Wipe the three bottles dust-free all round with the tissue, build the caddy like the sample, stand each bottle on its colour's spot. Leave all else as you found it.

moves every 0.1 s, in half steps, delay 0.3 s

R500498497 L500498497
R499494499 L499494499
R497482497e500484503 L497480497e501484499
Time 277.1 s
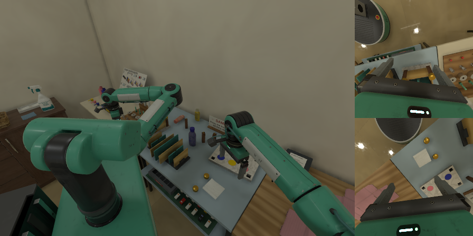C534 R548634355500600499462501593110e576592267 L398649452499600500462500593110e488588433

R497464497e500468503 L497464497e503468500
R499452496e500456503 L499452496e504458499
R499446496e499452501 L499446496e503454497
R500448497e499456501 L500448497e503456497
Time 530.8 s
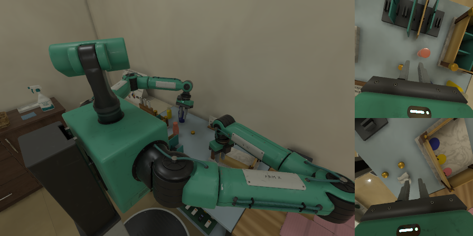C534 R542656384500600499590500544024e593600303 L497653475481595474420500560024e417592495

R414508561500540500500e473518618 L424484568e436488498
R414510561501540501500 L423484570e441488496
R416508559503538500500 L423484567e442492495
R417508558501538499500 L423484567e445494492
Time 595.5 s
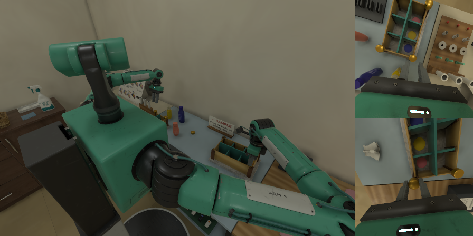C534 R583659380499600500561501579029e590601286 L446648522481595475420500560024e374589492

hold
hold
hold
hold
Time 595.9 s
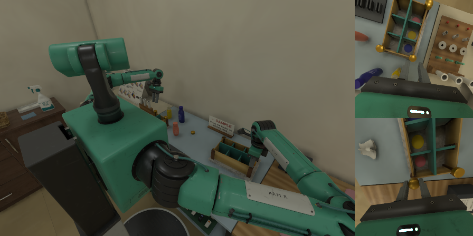C534 R584661380499600500561500579029e590602286 L446648522481595475420500560024e374589492

hold
R496498499
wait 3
R500512497
R501524496
R500528497
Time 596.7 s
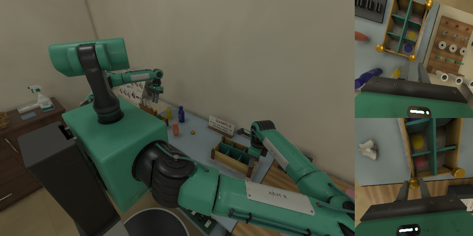C534 R584661380499600500561500579029e590602286 L446648522481595475420500560024e374589492

R499526499
R500516497
hold
hold
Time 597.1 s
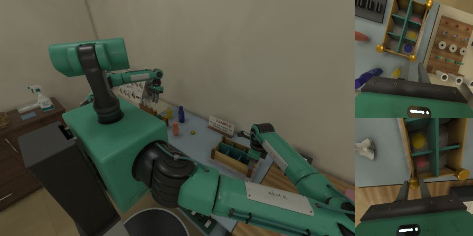C534 R584666380499600500561500579029e590604286 L446648522481595475420500560024e374589492

hold
R499504499500500500513
hold
hold
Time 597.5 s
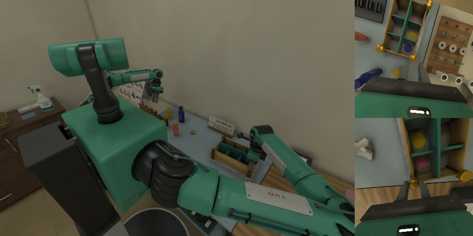C534 R584667380500600500561500579029e590604286 L446648522481595475420500560024e374589492

hold
R499494496
R499472499
R499452499
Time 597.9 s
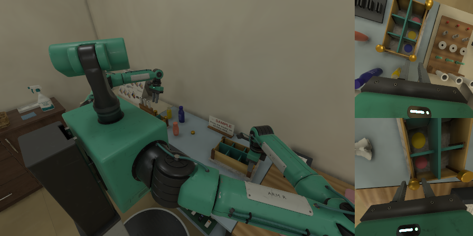C534 R584668380500600500561500579042e590604286 L446648522481595475420500560024e374589492

R499464499
hold
R499498499
R500498497500500500465
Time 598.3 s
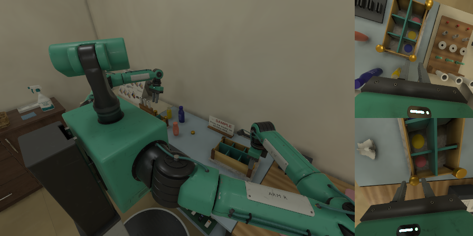C534 R584662380500600500561500579042e590603286 L446648522481595475420500560024e374589492

hold
R499498499
hold
R499502499
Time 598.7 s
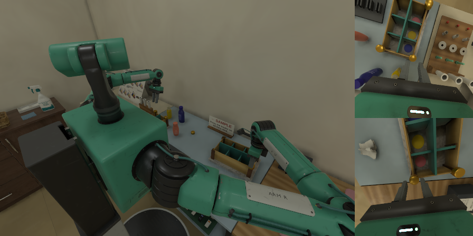C534 R584661380500600500561500579025e590602286 L446648522481595475420500560024e374589492

R499514499
R499528499
R500534497
R500540497
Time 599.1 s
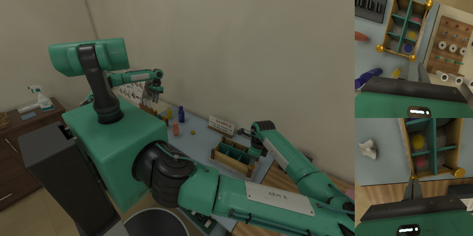C534 R584662380500600500561500579004e590602286 L446648522481595475420500560024e374589492

R500542497
hold
hold
R501542496499500501500
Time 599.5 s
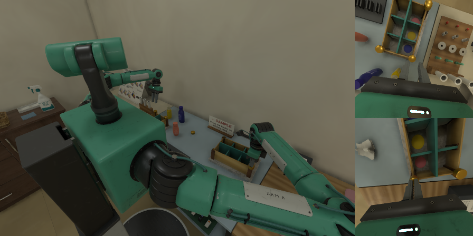C534 R584664380501600501561499579004e590603286 L445647522481595475420500560024e374589492

hold
R500538494 L509500494500500500524
R500518494 L541512474503500497500
R503494492 L577526453509500494500
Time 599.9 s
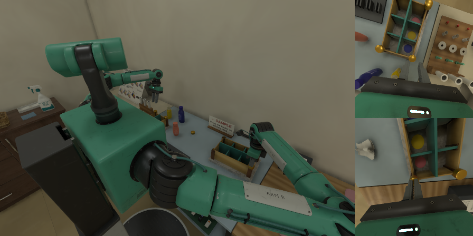C534 R584664380501600500561499579004e590604287 L445648522481595475420500560024e375589492

R513472476 L589532442510500493500
R522454456 L586530439510500493500
R529456435e484468440 L583530439510500493500e556510512
R541470421 L584532441509500492500e562510509
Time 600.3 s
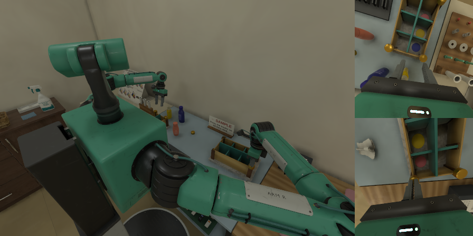C534 R585663380500600499561501579004e590603287 L457653515483596478420500560048e378590493

R548476417 L587534443509500492500e569512508
R549480419 L587536443509500492500e569516505
R548478420 L587536443509500492500e575520503
R547478419 L587534443509500492500e578518500
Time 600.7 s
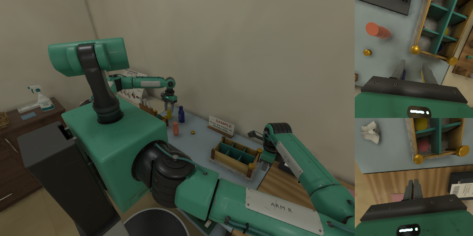C534 R593655365500600500561500579004e587597273 L476660503489598485420500560048e389593495

R545478417 L586534442510500493500
R545478420 L584534443510500493500
R542486426 L586536445509500492500
R534494437 L583534448509500492500
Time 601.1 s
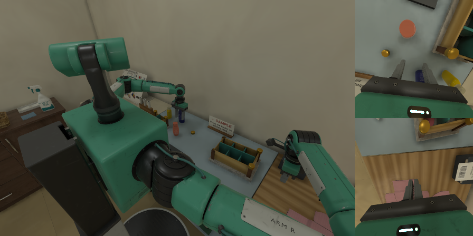C534 R604650347500600500561500579004e579593258 L496668490493599492420500560048e405596496

R519498462 L561536460507500493500e565520484
L539534474504500496500e541514488
L516524490
L501512499
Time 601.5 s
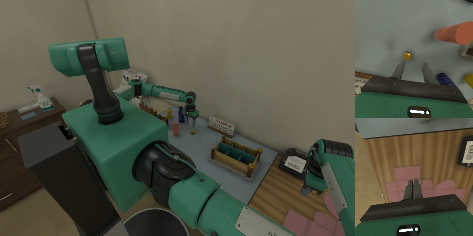C534 R613648332500600500561500579004e572590248 L515676478498600499420499560048e423602493

L497504500
hold
L497498500
hold
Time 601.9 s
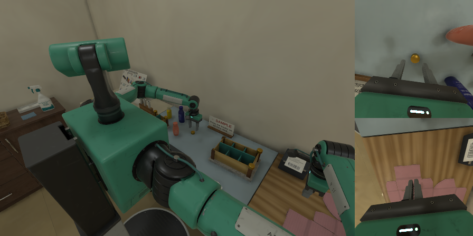C534 R613648332500600500561500579004e572590247 L518681476499600500420499560048e429604492

hold
hold
L496498501
R496496501 L494500503
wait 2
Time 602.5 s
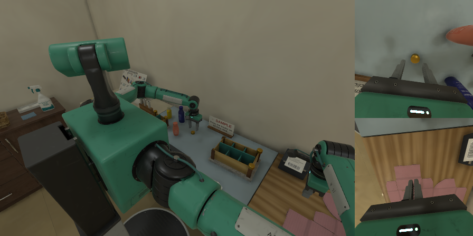C534 R613648332500600500561500579004e572590247 L518681476499600500420500560048e429604492

L497498500
hold
L496508499
L493532496501500499500
L490548496
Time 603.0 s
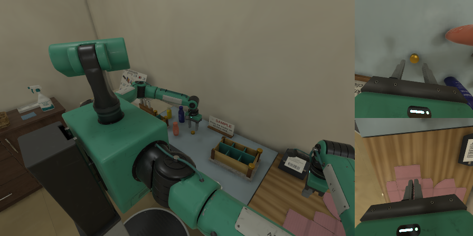C534 R613648332500600500561500579004e572590248 L518681476499600500420500560048e428604492

L494540497
L497522500
R497498500 L497508500
L497502500
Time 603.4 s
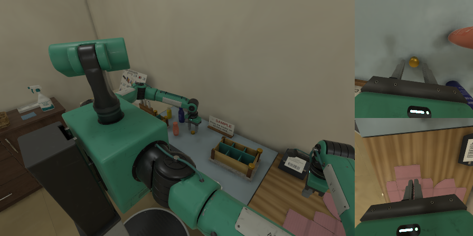C534 R613648332500600500561500579004e572590248 L517687476500600500420499560048e428608491

L497500500499500499460
L499498499499500499460
L497498500500500500463
hold
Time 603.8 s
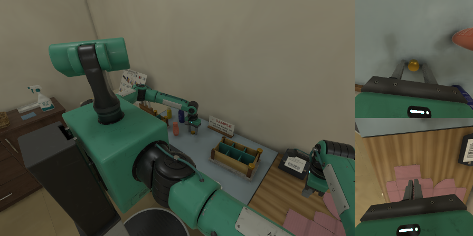C534 R613648332500600500561500579004e572590248 L517690476500600501420499560048e428609491

hold
hold
L512468486
L530442471e530472496
L549442456e553472488
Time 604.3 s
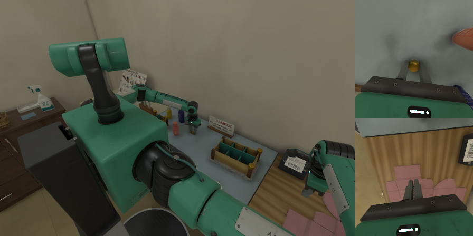C534 R613648332500600500561500579004e572590248 L517690476500600500420500560029e428609491

L563452442e572484477
L570458437e580488470
L570458437e577486467
L567460437e576488463
